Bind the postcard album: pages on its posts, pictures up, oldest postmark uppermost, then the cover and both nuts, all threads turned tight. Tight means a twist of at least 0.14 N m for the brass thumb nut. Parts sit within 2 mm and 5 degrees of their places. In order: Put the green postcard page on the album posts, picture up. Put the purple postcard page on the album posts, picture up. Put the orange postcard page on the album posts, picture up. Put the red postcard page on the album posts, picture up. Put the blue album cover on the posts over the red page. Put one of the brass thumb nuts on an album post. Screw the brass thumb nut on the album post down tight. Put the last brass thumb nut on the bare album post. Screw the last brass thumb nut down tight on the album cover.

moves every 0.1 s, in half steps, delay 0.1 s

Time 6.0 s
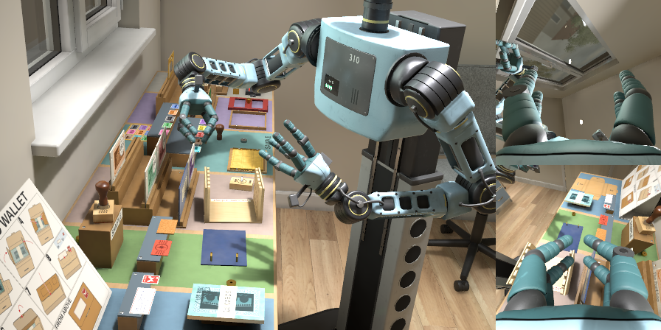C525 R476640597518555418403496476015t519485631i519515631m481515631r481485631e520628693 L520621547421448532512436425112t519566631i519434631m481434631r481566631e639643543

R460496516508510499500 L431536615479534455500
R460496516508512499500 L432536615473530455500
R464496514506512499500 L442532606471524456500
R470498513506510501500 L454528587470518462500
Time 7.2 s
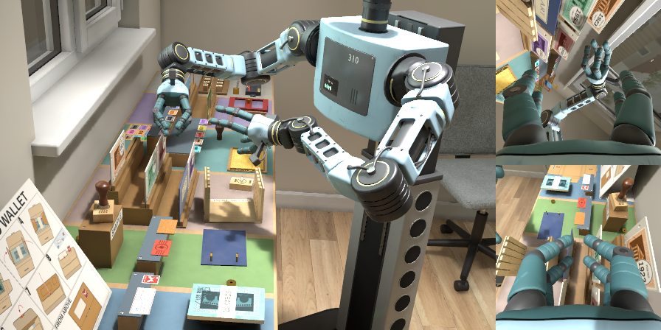C525 R458640604506564423400500492015t519485631i519515631m481515631r481485631e513623693 L497635594424529558444425464112t519566631i519434631m481434631r481566631e568618489

R470494513506512501500 L533512514434486462500
R468496512506510501500 L536508500436484464500
R473496511506510501500 L538504484435480468500
R477496507504508500500 L542498469435478472500
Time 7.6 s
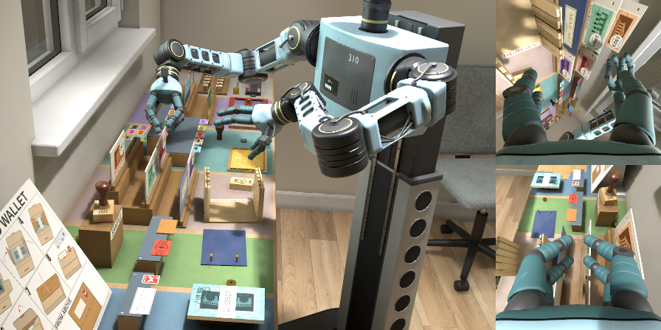C525 R452639606502566425400500498015t519485631i519515631m481515631r481485631e511621693 L501639596430562535431429487112t519566631i519434631m481434631r481566631e548602499

R483496506504506500500 L545494455436476479500
R485496506502506500500 L547490445440474483500
R485496506502506500500 L540490448451478488500
R485496506502506500500 L529492461465482492500
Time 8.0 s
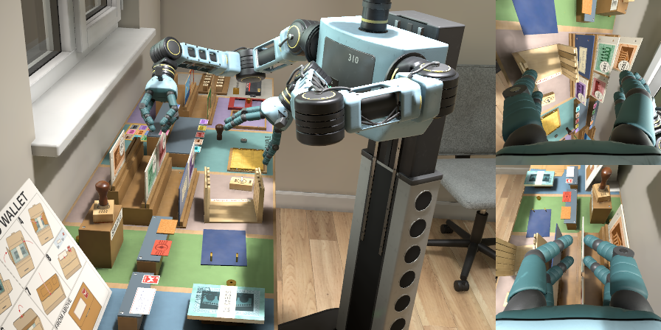C525 R449639608499567426400500501015t519485631i519515631m481515631r481485631e509620692 L508639589435576505424435500112t519566631i519434631m481434631r481566631e539593510

R490496503 L519494474477488493500e487474525
L512496481484490496500e490470517
R500498500 L509496489
hold
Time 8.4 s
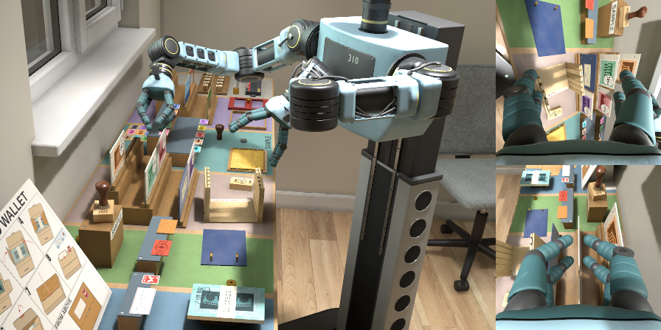C525 R447638608497568427400500504015t519485631i519515631m481515631r481485631e508620692 L511638582438577485421438506112t519566631i519434631m481434631r481566631e536588515

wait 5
R504498498 L504498498
hold
L504500498
hold
R504498500
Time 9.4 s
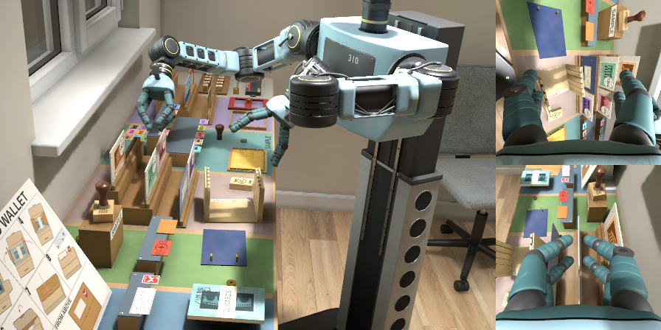C525 R447638608497568427400500504015t519485631i519515631m481515631r481485631e508620692 L512638582439577484421439505112t519566631i519434631m481434631r481566631e536586515

hold
hold
R504504498 L488494497502502502500
R504514498 L468488494505504507500
R502522498 L441480489509506513500
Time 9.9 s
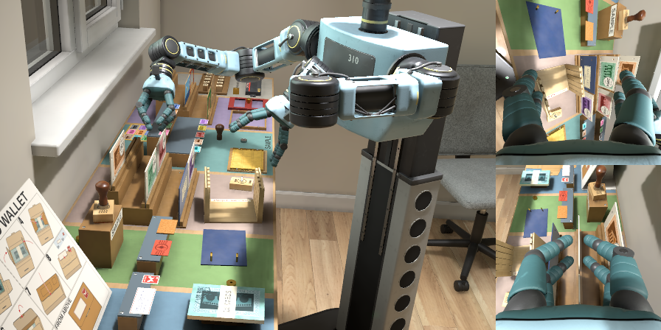C525 R447639608497568427400500504015t519485631i519515631m481515631r481485631e509620692 L511638582438577485422438506112t519566631i519434631m481434631r481566631e536586515

R502524498 L415474484514508520500
R502524498 L402470481518510522500
R504524498 L398468478517512524500
R504522498 L410472482516512522500
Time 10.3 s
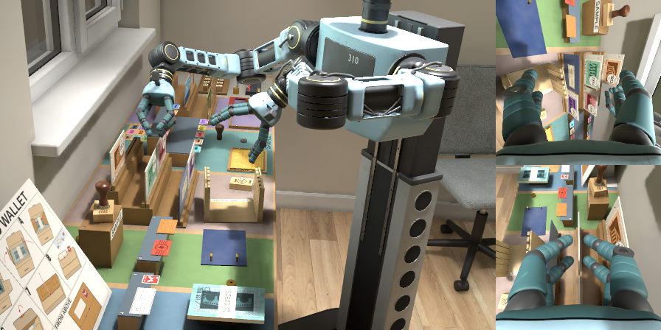C525 R447642608497568427400500504015t519485631i519515631m481515631r481485631e509621692 L499634580432573492427432504112t519566631i519434631m481434631r481566631e539585509

R504518498 L427476486512510519500
R502514500 L453484491509506513500
R502510500 L477490493
R502506500 L492496497
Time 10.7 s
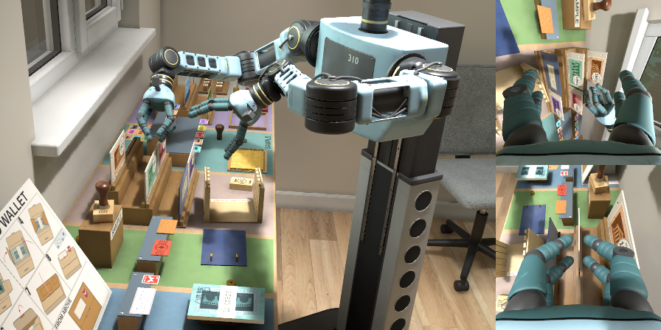C525 R447646608497568427400500504015t519485631i519515631m481515631r481485631e510623692 L485630578424566501435424503112t519566631i519434631m481434631r481566631e542584503

L500498498
hold
hold
R502512498
R502528496
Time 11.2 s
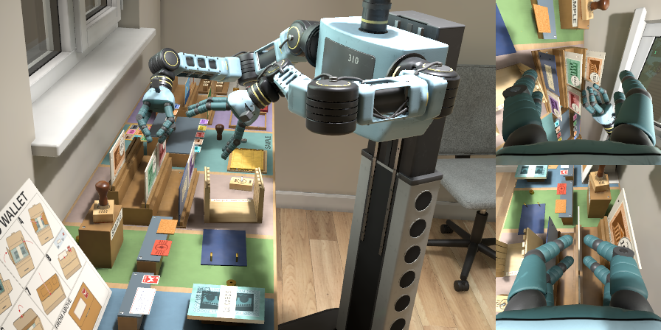C525 R447647608497568427400500504015t519485631i519515631m481515631r481485631e510623692 L484630578424564502436424502112t519566631i519434631m481434631r481566631e543584503

R502540496502500500500
R502542498
R502544498
R502544498
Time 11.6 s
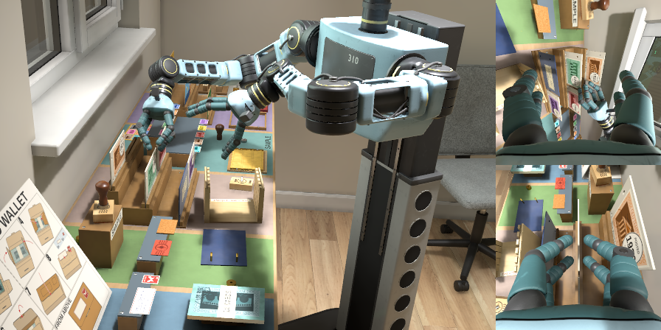C525 R447653608497568427400500504015t519485631i519515631m481515631r481485631e511625691 L484630578424564502436424502112t519566631i519434631m481434631r481566631e543584503

R502544500
R504540500
R504528500
hold
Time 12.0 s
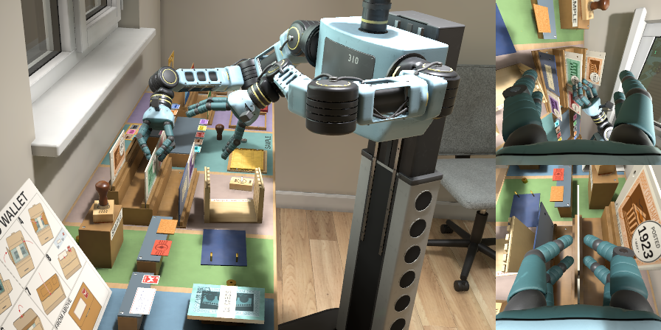C525 R447661608497568427400500504015t519485631i519515631m481515631r481485631e512627689 L484630578424564502436424502112t519566631i519434631m481434631r481566631e543584503

hold
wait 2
Rt500506500i500494500m500494500r500506500
hold
Rt500506500i500494500m500494500r500506500
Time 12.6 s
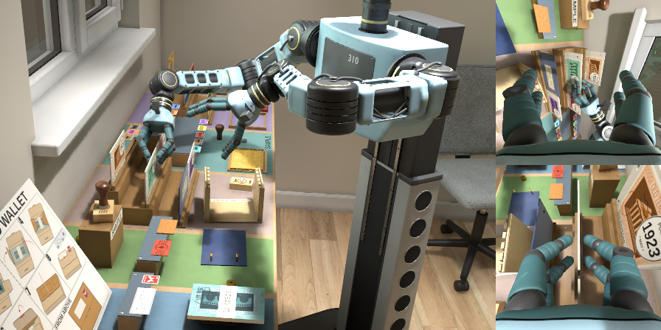C525 R447662608497569427400500504012t519486631i519514631m481514631r481486631e513628689 L484630578424564502436424502112t519566631i519434631m481434631r481566631e543584503

Rt500506500i500494500m500494500r500506500
Rt500505500i500494500m500494500r500506500
Rt500507497i500490495m500490495r500510495
Rt500514492i500477487m500478487r500522487
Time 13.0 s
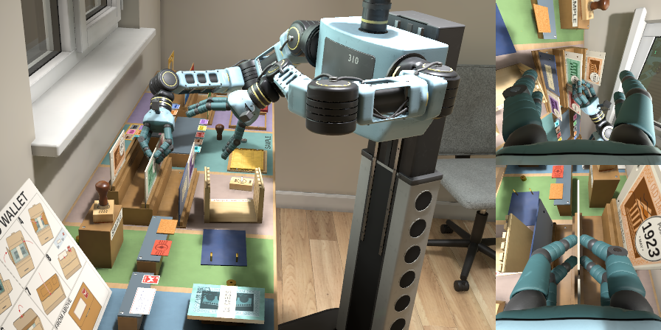C525 R447662608497569427400500504000t519492632i519509632m481509632r481492632e513628689 L484630578424564502436424502112t519566631i519434631m481434631r481566631e543584503

Rt500521486i500468477m500468477r500531478
R502490498i500468477r500531478
R502478498
R502460498i500469478r500530479
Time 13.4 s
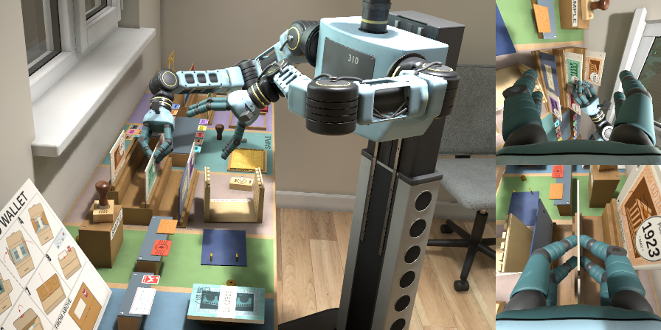C525 R447662608497569427400500504000t519494630i519507631m481507631r481494631e513628689 L484630578424564502436424502112t519566631i519434631m481434631r481566631e543584503

R504442498
R510430497499500494500
R523424491498500484500
R536428484499500470500
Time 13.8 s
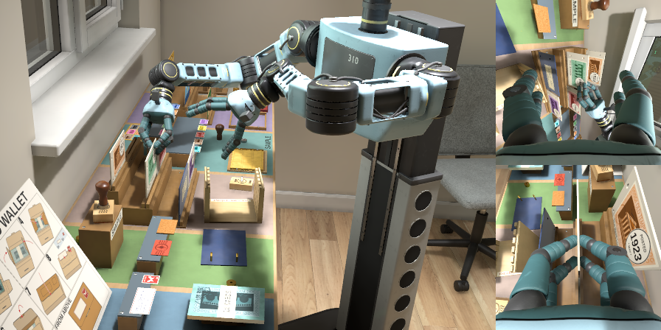C525 R447654608498569427400501504000t519494630i519506631m481507631r481494631e511625690 L484630578424564502436424502112t519566631i519434631m481434631r481566631e543584503

R547438477498498462500
R553450476499498456500
R555456476499498454500
R557458474499498452500
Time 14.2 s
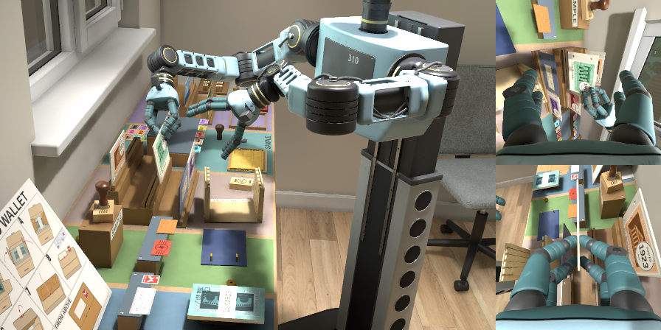C525 R453643605511567427402520504000t519494630i519506631m481507631r481494631e508623690 L484630578424564502436424502112t519566631i519434631m481434631r481566631e543584503

R555458474498500451500
R555460474497500453500
R553462476497500455500
R547468479498498462500
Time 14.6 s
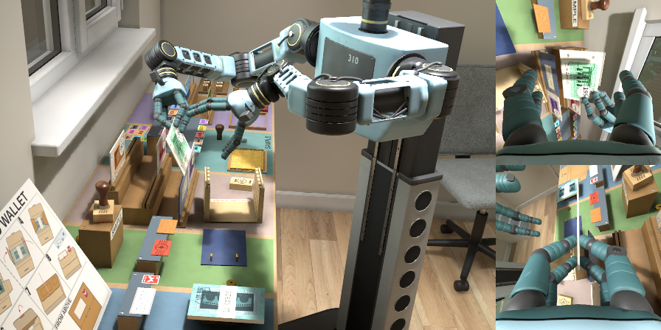C525 R462637601527562426410543504000t519494630i519506631m481507631r481494631e505623687 L484630578424564502436424502112t519566631i519434631m481434631r481566631e543584503

R538474482500498468500
R528482487499498478500
hold
R508494497
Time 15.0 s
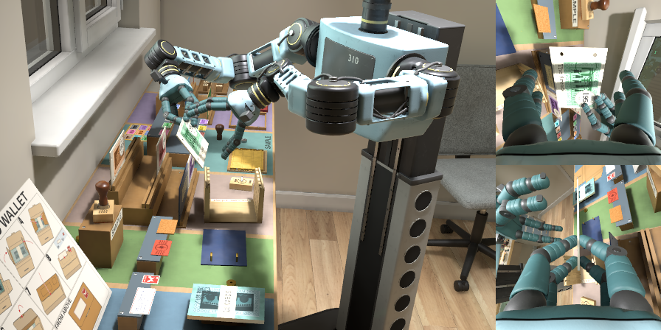C525 R469632597539554426421561503000t519494630i519506631m481507631r481494631e504624685 L484630578424564502436424502112t519566631i519434631m481434631r481566631e543584503

R504496498500500498500
hold
hold
hold
L494506499
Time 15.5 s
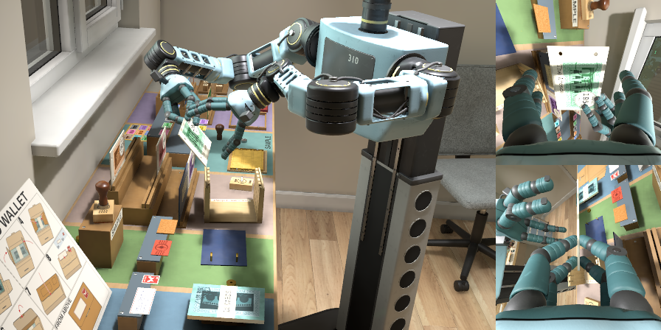C525 R470631597542552426424564502000t519494630i519506631m481507631r481494631e504624685 L484630578424564502436424502112t519566631i519434631m481434631r481566631e543584503

L486516498
L478524499500500502500
L472528499
L472526499
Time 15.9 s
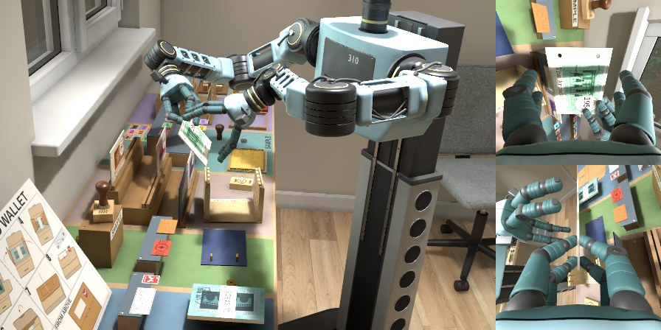C525 R470631597542552426423564502000t519494630i519506631m481507631r481494631e504624685 L481633578423564502436423502112t519566631i519434631m481434631r481566631e542586503

L476522499
L482516500
L490510499
hold
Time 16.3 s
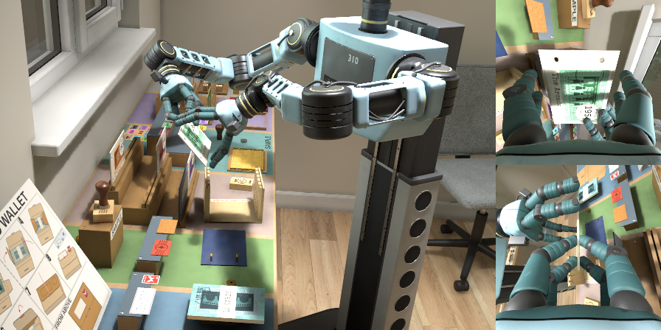C525 R470631597542553426423564502000t519494630i519506631m481507631r481494631e504624685 L477636578423564502436423502112t519566631i519434631m481434631r481566631e541588505

L500502498
hold
hold
hold
Lt500488500i500512500m500512500r500488500
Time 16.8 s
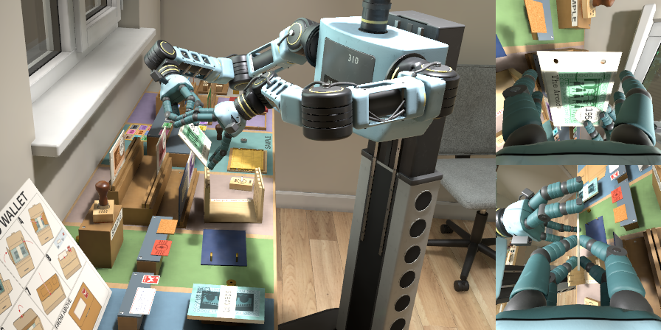C525 R470631597542553426423564502000t519494630i519506631m481507631r481494631e504624685 L476637578423564502436423502112t519566631i519434631m481434631r481566631e541588505

Rt500519489m500469478
Lt500490500i500511500m500511500r500489500
Lt500500501i500502501m500502501r500498501
Lt500496502i500509503m500509503r500491503
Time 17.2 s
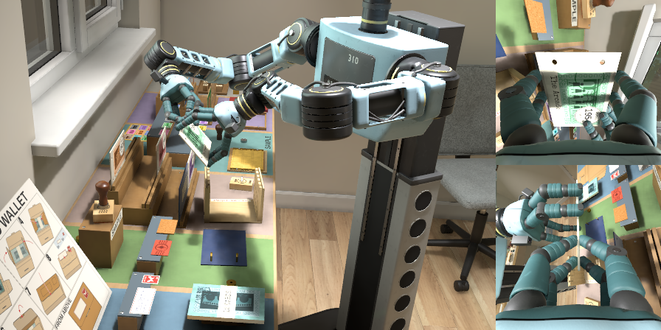C525 R470631597542553426423564502000t519494630i519506631m481507631r481494631e504624685 L476637578423564502436423502099t519557631i519442631m481442631r481558631e541588505

Lt500491503i500516504m500516504r500484504
Li500515503m500515503
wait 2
Rt500515492i500475484m500475484r500524485
Rt500505498i500491496m500491496r500509496
Rt500499500i500501500m500501500r500499500
Rt500497500i500503500m500503500r500497500
Rt500495500i500505500m500505500r500495500
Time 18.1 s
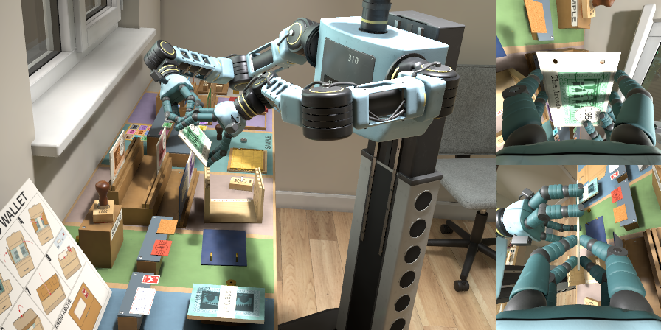C525 R470631597542553426423564502000t519492631i519508631m481508631r481492631e504624685 L476637578423564502436423502098t519557632i519443632m481443632r481557632e541588505

Rt500493500i500507500m500507500r500493500 L502498500
hold
Ri500503500m500503500
R502498502 L502500496
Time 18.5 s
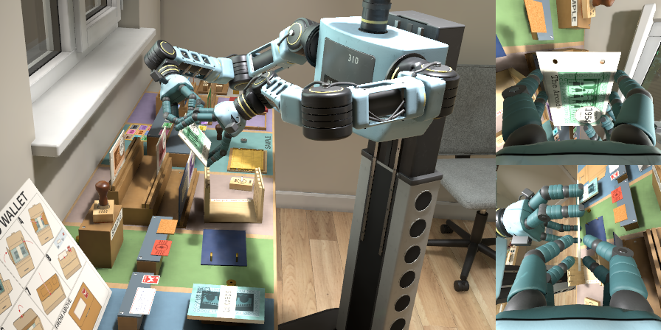C525 R470631597542552426423564502013t519485631i519515631m481515631r481486631e504624685 L476637578423564502436423502098t519557632i519443632m481443632r481557632e541588505

R496490514 L506502487500500498500
R489480525 L509508475499500494500
R484472536 L516520468500498484500
R481472542500500502500 L522534464501498474500
